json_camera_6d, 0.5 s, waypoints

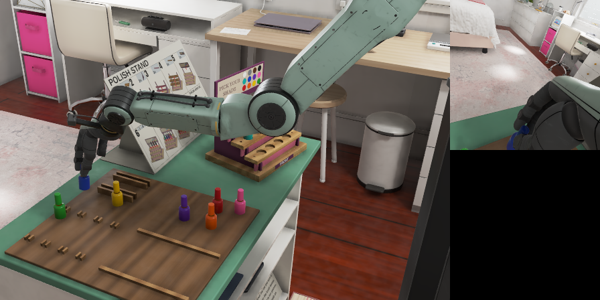R -357 44 1342, -31 88 37, -34 -46 82, 6, tips 20 43 148, 31 67 150, 8 69 150, -13 49 71. Base. Camera 803, 2 -88 -48
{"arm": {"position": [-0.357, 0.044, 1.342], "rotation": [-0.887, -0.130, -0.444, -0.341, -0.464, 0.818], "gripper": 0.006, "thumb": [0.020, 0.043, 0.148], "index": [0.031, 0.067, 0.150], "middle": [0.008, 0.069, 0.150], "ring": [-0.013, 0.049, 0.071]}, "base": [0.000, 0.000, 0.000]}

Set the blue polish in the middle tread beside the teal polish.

{"arm": {"position": [-0.264, -0.020, 1.356], "rotation": [-0.916, -0.157, -0.369, -0.256, -0.479, 0.840], "gripper": 0.000, "thumb": [0.021, 0.054, 0.145], "index": [0.030, 0.062, 0.148], "middle": [0.008, 0.062, 0.147], "ring": [-0.013, 0.052, 0.068]}, "base": [0.000, 0.000, 0.000]}
